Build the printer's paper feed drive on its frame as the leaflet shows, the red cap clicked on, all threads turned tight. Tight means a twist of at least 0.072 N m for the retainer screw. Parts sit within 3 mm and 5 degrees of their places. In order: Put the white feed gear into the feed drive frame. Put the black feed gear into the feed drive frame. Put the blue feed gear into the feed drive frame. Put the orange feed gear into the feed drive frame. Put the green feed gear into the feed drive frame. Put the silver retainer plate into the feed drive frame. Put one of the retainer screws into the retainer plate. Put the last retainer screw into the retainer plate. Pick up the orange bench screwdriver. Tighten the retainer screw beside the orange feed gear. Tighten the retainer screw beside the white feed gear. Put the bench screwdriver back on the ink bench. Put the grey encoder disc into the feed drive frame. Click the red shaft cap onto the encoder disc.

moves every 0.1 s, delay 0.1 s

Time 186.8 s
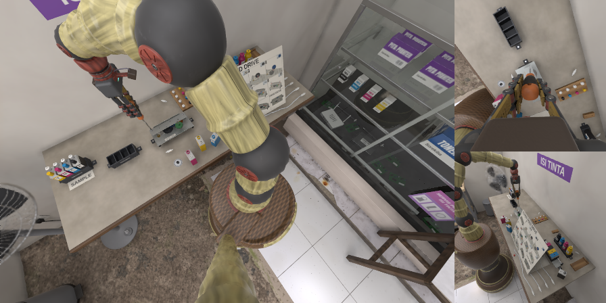C567 R402639355500600500460500592031e481535301

R498501500500438500500
R498500500500439500500
R498501500500443499500
R499504500500462500500
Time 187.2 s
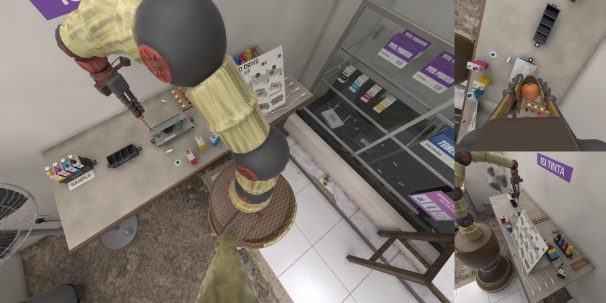C567 R402639356500600500405500530031e481536302

R498508500500488500500
R499506500500521500500
R498504500500546500500
R498503500500558500500
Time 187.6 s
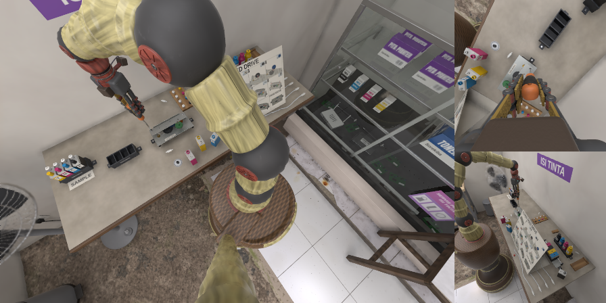C567 R402640356500600500411500546031e481536302

R498503500500560500500
R498503500500561500500
R498503500500561500500
R498503500500561500500
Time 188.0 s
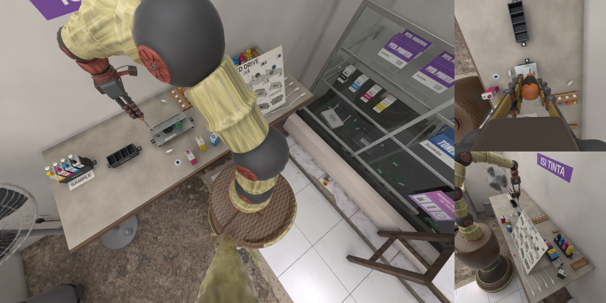C567 R402640356500600500476500597031e481536302

R499503500500561500500
R499503500501562500500
R499503500501561500500
R498503500501561500500
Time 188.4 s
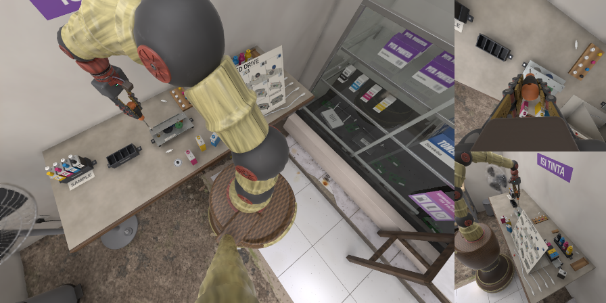C567 R402640356500600500557500582031e481536302

R498503500500561500500
R498503500501561500500
R499503500501561500500
R499503500501561500500
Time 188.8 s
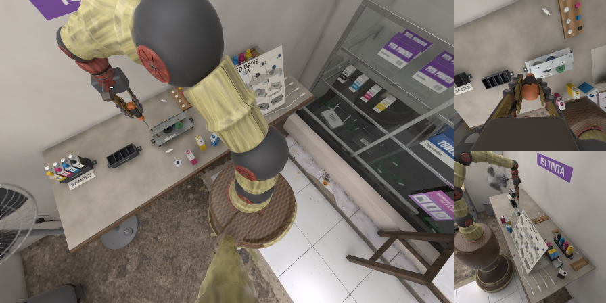C567 R402640356500600500599500511031e481536302

R499503500501558501500
R499503500501538500500
R498503500500516500500
hold
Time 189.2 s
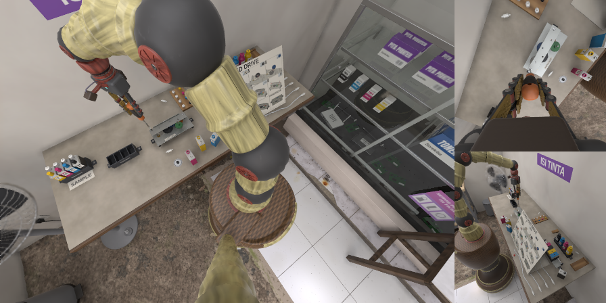C567 R402640356500600500591500458031e481536302

hold
R499499499501499500500
R499496499501495500500
R499495500500476500500
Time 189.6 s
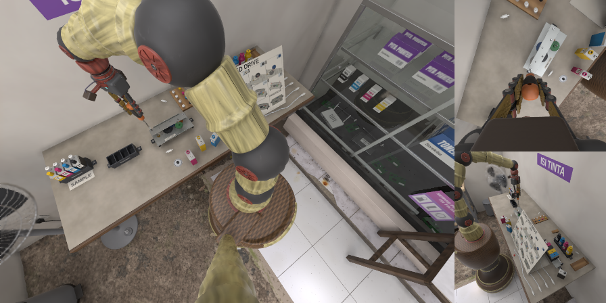C567 R402639355500600500592500461031e482535301

R498498500500455499500
R498501500500444499500
R498501500500442499500
R499501500499442500500
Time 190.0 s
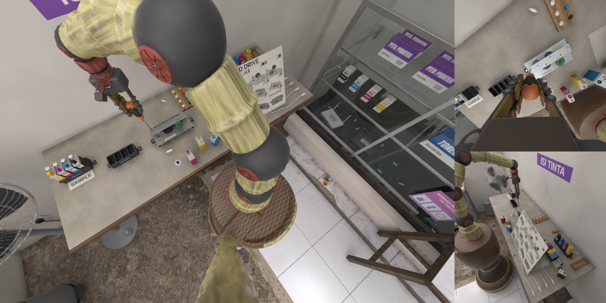C567 R402639355500600500595500530031e481535301

R499501500499442500500
R499501500500442499500
R498501500500445499500
R498504500500464500500
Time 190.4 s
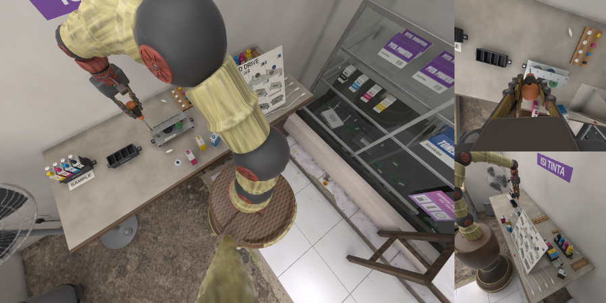C567 R402639355500600500544500590031e481535301

R498507500500489500500
R498506500500519500500
R498504500500540500500
R498503500500551500500
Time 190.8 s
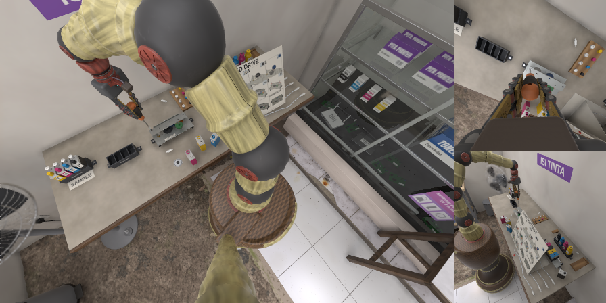C567 R402640356500600500557500582031e481536302

R498503500500553500500
R498503500500554500500
R498503500500554500500
R499503500501554500500
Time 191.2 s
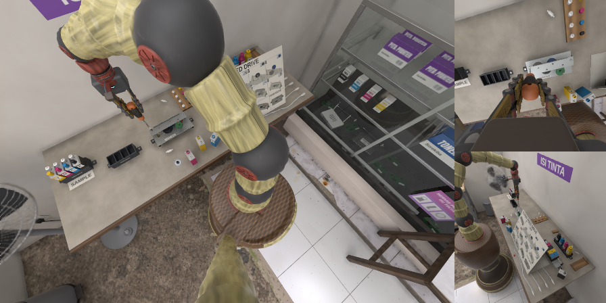C567 R402640356500600500597500522031e481536302

R499503500501551500500
R499503500500534500500
R498503500500515500500
hold
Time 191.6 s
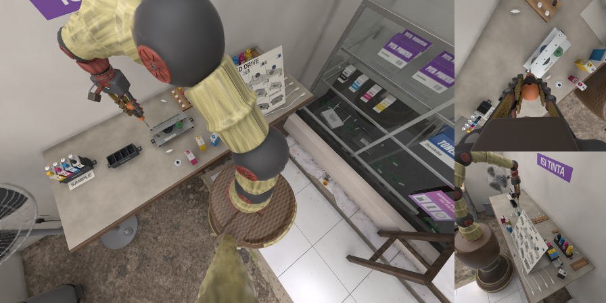C567 R402640356500600500597500477031e481536302

hold
R499503500500499500500
R499502500500495500500
R499499500
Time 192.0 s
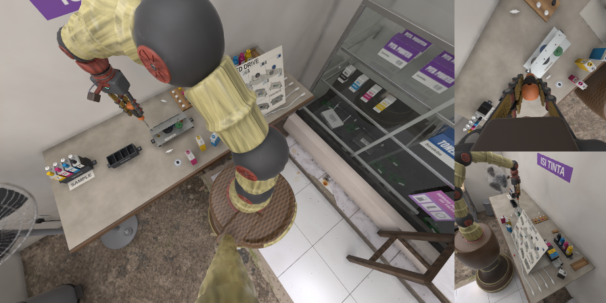C567 R402640356500600500598500479031e481536302

R498496500
hold
R498498499
R498500499500499500500
